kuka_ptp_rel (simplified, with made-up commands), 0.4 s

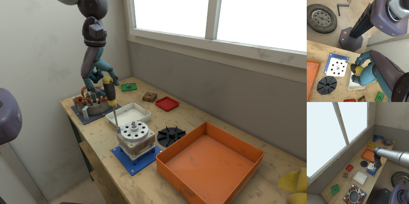R joints 9 17 -17 107 8 66 170, 414 -158 1120, 46 -12 -88, -82 34 -47, 38, tips 15 20 124, 23 73 125, 7 73 125, -10 41 66, -21 39 59. Torso joints 797. Base. Camera 221 -652 1360, 51 69 -51, 78 -62 -5

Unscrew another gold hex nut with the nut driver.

GRIP(18.2)
SET_thumb({thumb_x 1.2, thumb_y 15.5, thumb_z -3.0})
SET_index({index_x -0.3, index_y -7.0, index_z -1.0})
SET_middle({middle_x -0.8, middle_y -7.0, middle_z -1.9})
SET_ring({ring_x 0.0, ring_y -0.1, ring_z -2.8})
SET_little({little_x 0.3, little_y 0.0, little_z -2.5})
